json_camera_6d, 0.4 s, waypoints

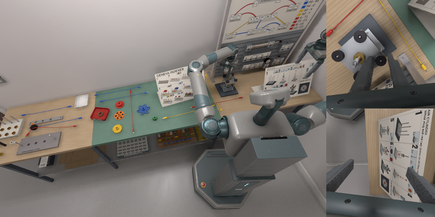R 968 -278 1136, 8 57 82, -2 -82 58, 128. L 532 -286 1418, 8 57 82, -93 -24 26, 34. Base. Camera 1192, -8 -57 -82
{"right": {"position": [0.968, -0.278, 1.136], "rotation": [-0.997, 0.062, 0.053, -0.020, -0.817, 0.577], "gripper": 0.128}, "left": {"position": [0.532, -0.286, 1.418], "rotation": [-0.346, 0.783, -0.516, -0.935, -0.241, 0.262], "gripper": 0.034}, "base": [0.000, 0.000, 0.000]}

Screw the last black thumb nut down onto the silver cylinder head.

{"right": {"position": [0.968, -0.279, 1.136], "rotation": [-0.997, 0.060, 0.053, -0.018, -0.815, 0.579], "gripper": 0.128}, "left": {"position": [0.533, -0.287, 1.417], "rotation": [0.540, 0.661, -0.521, -0.838, 0.481, -0.259], "gripper": 0.034}, "base": [0.000, 0.000, 0.000]}
